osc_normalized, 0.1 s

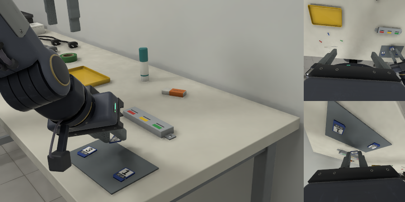R 397 -236 892, 64 30 -71, -61 75 -23, 23. L 444 26 1056, 0 0 -100, 0 -100 0, 110. Camera 120 -733 1197, 55 74 -39, 79 -61 -4

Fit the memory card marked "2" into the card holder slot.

[0.038, 0.011, 0.028, -0.169, -0.064, 0.144, 0.68, 0.000, 0.000, 0.000, 0.000, 0.000, 0.000, -1.00]
